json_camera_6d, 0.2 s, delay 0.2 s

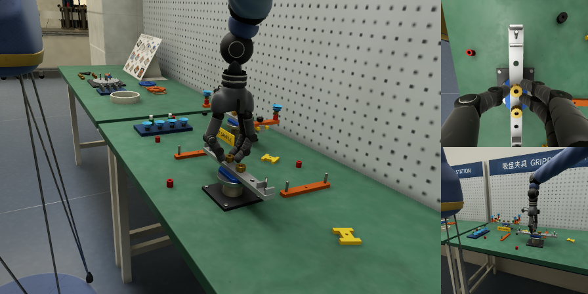R 21 17 847, -6 92 38, 90 -11 42, 19, tips 0 -21 177, 15 20 179, -15 20 178. Base. Camera 446, 6 -92 -38
{"arm": {"position": [0.021, 0.017, 0.847], "rotation": [-0.434, -0.365, 0.824, 0.899, -0.112, 0.424], "gripper": 0.019, "thumb": [0.000, -0.021, 0.177], "index": [0.015, 0.020, 0.179], "middle": [-0.015, 0.020, 0.178]}, "base": [0.000, 0.000, 0.000]}

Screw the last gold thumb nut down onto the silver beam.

{"arm": {"position": [0.024, 0.011, 0.844], "rotation": [-0.935, -0.181, 0.305, 0.350, -0.337, 0.874], "gripper": 0.027, "thumb": [0.000, -0.024, 0.177], "index": [0.015, 0.024, 0.178], "middle": [-0.015, 0.024, 0.178]}, "base": [0.000, 0.000, -0.001]}
